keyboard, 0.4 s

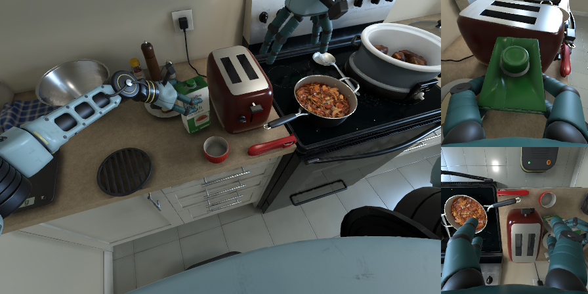R 167 277 437, 0 100 0, -96 0 -29, 112, tips 19 -66 131, 19 66 131, -19 66 131, -19 -66 131. L -97 480 485, 65 61 45, 57 0 -82, 52, tips 18 35 130, 19 -33 131, -19 -35 131, -19 33 131. Camera 643, 0 85 53, 100 0 0

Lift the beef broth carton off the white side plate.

R> s1 L> a39 r1 s53 q4 x15
